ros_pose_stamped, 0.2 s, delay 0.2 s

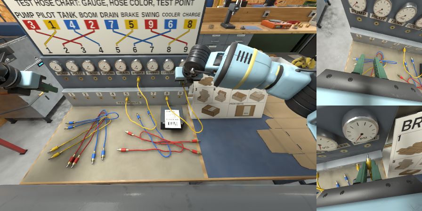R 627 -126 205, 56 1 -83, 2 -100 0, 13. L 502 438 258, 57 1 -82, 0 -100 -1, 27. Base. Head 0 47. Camera 144 0 548, 68 0 -73, 0 -100 0
right_pose: {position: {x: 0.6272, y: -0.1264, z: 0.2045}, orientation: {x: -0.956, y: -0.011, z: -0.295, w: 0.002}}
right_gripper: {position: 0.0135}
left_pose: {position: {x: 0.5016, y: 0.4378, z: 0.2583}, orientation: {x: -0.954, y: 0.000, z: -0.298, w: 0.003}}
left_gripper: {position: 0.0266}
base: {forward: 0.0000, left: 0.0000, turn_left: 0.000}
head: {pan: 0.001, tilt: 0.819}

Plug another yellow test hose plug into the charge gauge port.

right_pose: {position: {x: 0.6385, y: -0.1245, z: 0.1985}, orientation: {x: -0.955, y: -0.012, z: -0.298, w: 0.008}}
right_gripper: {position: 0.0000}
left_pose: {position: {x: 0.5014, y: 0.4376, z: 0.2587}, orientation: {x: -0.954, y: 0.000, z: -0.299, w: 0.003}}
base: {forward: 0.0000, left: -0.0001, turn_left: 0.000}
head: {pan: 0.000, tilt: 0.818}
